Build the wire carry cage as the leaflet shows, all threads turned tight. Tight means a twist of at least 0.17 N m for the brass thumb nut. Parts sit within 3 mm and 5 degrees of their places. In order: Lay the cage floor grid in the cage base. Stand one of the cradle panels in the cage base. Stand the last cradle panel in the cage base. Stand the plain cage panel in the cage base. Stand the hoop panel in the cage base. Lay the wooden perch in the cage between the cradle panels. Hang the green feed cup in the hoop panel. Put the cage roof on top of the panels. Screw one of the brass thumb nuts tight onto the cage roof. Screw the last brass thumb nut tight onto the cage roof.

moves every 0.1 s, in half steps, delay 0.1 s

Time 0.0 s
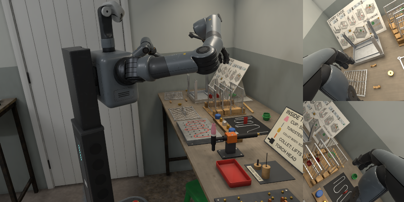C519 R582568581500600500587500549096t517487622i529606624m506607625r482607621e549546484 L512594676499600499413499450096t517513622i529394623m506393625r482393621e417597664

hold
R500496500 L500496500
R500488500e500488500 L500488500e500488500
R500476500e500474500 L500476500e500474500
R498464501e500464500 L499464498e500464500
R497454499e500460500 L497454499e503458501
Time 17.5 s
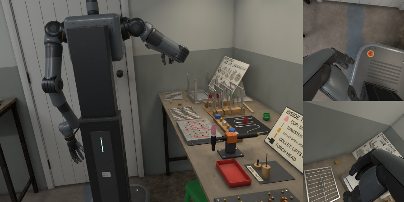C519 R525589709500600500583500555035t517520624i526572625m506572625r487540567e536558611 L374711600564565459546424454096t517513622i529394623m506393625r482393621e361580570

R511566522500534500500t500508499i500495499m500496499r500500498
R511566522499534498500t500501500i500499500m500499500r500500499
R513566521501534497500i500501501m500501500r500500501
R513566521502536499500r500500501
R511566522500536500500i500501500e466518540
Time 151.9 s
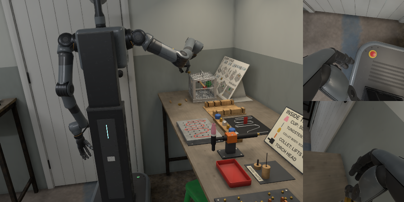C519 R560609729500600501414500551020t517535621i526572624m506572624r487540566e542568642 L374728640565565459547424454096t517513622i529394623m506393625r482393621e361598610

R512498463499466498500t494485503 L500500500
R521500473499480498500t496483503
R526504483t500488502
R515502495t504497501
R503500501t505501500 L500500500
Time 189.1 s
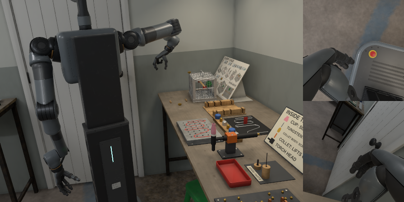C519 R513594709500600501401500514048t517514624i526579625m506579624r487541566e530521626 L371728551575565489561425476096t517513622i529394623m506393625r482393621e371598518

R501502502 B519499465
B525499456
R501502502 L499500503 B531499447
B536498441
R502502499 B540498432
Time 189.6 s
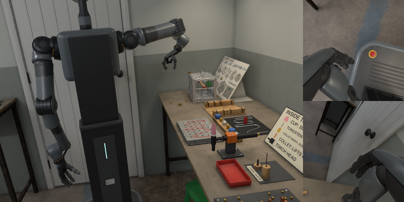C519 R534595705501600500405500532048t517514624i526579625m506579624r487541566e536520620 L366728574572565476556424466096t517513622i529394623m506393625r482393621e361598542

B543497427
B545497424
B547497422
B547497422
B546496421
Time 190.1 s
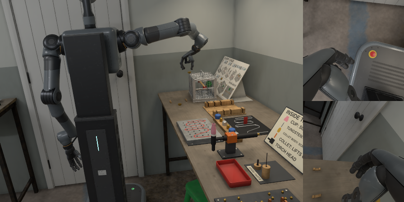C519 R565595691501600500418500557048t517514624i526579625m506579624r487541566e544520609 L367728613562565456544424451096t517513622i529394623m506393625r482393621e353598584

B545496423
B543497429
B539497437
B535498443
B530498450
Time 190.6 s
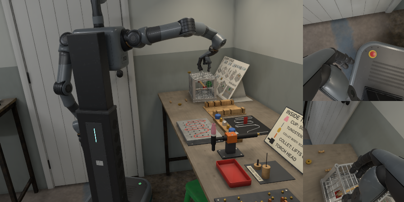C519 R590595670500600500436500577048t517514624i526579625m506579624r487541566e547520596 L378728647548564441530424442096t517513622i529394623m506393625r482393621e356598623

R497498499 B525498460
B519499469
R500498500 B512499481
R498498501 B505499491
R496498501
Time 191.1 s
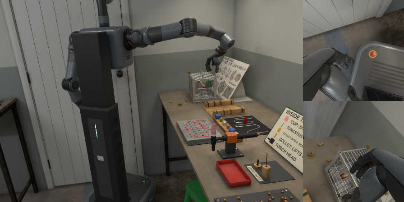C519 R598595661500600500444500583048t517514624i526579625m506579624r487541566e548520592 L385728659542565436524424439096t517513622i529394623m506393625r482393621e361598637

hold
hold
L500500500
hold
hold
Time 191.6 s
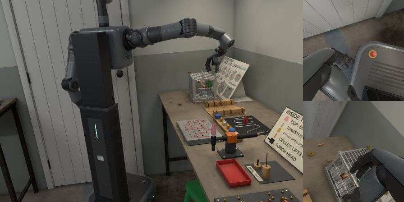C519 R598595661501600500444500583048t517514624i526579625m506579624r487541566e548521592 L385728659542565436523424439096t517513622i529394623m506393625r482393621e361598637

hold
R479490500 B500500500
R457484503
R445494506500498500500e481400539
R442506510e484438522
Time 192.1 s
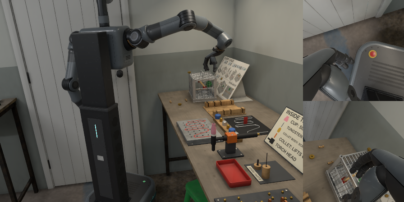C519 R590594661501600500444501583048t517514624i526579625m506579624r487541566e545506596 L385728659542565436523424439096t517513622i529394623m506393625r482393621e361598637

R450510507500498500500e487468498
R449514503e489480491
R430524505501498502500e486480488
R411528509e484478488
R402530509500498500500e485478492
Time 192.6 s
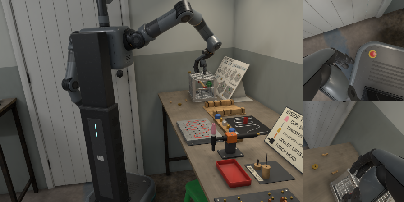C519 R572599663500600500443500582048t517514624i526579625m506579624r487541566e541498595 L385728659542565436523425439096t517513622i529394623m506393625r482393621e361598637

R404534509500496500500e491488492
R413542508e499502490
R421550508500498500500e506514492
R433558508500498500500
R444564507
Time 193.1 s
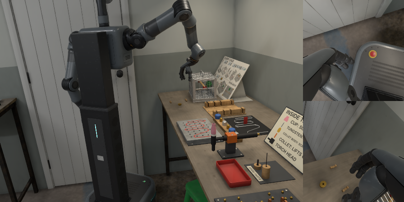C519 R550611665501600500441501581048t517514624i526579625m506579624r487541566e541500593 L385728659542565436523424439096t517513622i529394623m506393625r482393621e361598637

R456570505
R466572504500498500500
R475572501
R484572501
R490572501
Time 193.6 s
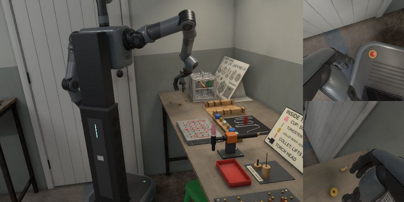C519 R541631666500600500440500580048t517514624i526579625m506579624r487541566e548515594 L385728659542565436523424439096t517513622i529394623m506393625r482393621e361598637

R492568500
R496558499
R498546501
R500524500
hold
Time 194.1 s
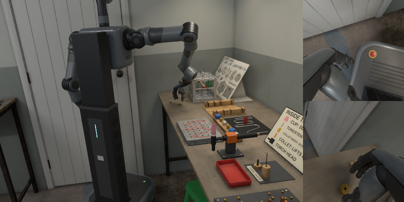C519 R540645667500600500440500580048t517514624i526579625m506579624r487541566e550528595 L385728659542565436523424439096t517513622i529394623m506393625r482393621e361598637

R499500498
hold
R500500500
Re496512487
Re493522477
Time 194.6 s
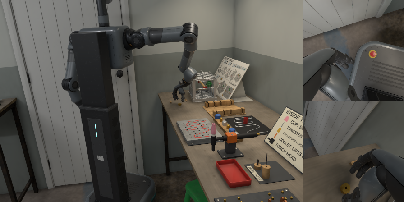C519 R540645667501600500440500580048t517514624i526579625m506579624r487541566e549529593 L385728659542565436523424439096t517513622i529394623m506393625r482393621e361598637

Re490522474
Re489524472
Re487530471
Re484534467
Re481538466
